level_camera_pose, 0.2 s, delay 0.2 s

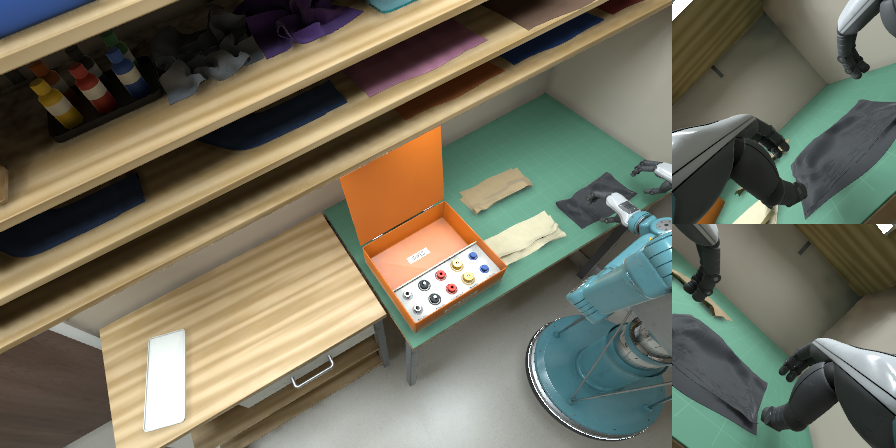R 832 1101 784, -22 89 41, -42 -46 78, 51, tips 15 14 124, 21 80 125, 4 80 125. L 669 1102 692, -18 89 42, 35 45 -82, 51, tips 15 -14 124, 21 -80 125, 4 -80 125. Base. Camera 1178, -13 83 55, 99 16 0
R708775446478589541458454578051t500500500i500500500m500500500 L667775423482589542535545418051t500500500i500500500m500500500 B500500500

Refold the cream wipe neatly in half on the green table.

R706772449491598518454480586052 L665772427492598518544520412052t500501500
